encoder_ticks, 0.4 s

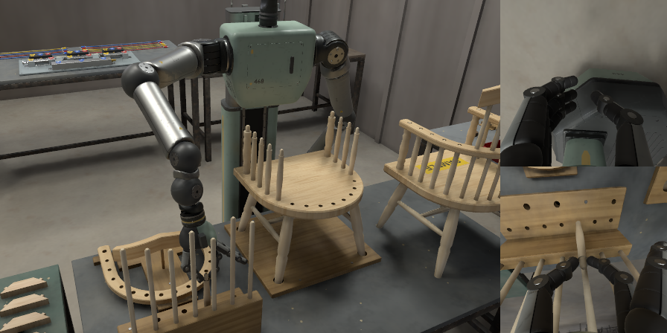R joints 97 46 -124 72 -48 12 24, 665 -375 785, 24 12 -96, -14 99 9, 11, tips 0 -16 145, 23 99 132, 0 12 147, -23 101 131. L joints -10 29 -118 49 25 -24 -74, -140 295 322, 0 -2 -100, 100 1 0, 20, tips 0 20 145, 23 -18 146, 0 -18 146, -23 -18 146. Torso joints 665. Base. Camera 1491 -552 1566, -83 29 -48, 32 95 3
3154,2566,642,2870,1497,2187,2325,11,0,-16,145,23,99,132,0,12,147,-23,101,131,1934,2375,702,2600,2336,1775,1207,20,0,20,145,23,-18,146,0,-18,146,-23,-18,146,665,0,0,2048

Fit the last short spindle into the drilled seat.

3166,2570,644,2878,1486,2188,2325,0,0,-12,144,23,103,129,0,6,145,-23,102,129,1934,2375,702,2600,2336,1775,1207,20,0,20,145,23,-19,147,0,-19,147,-23,-19,147,665,0,0,2048
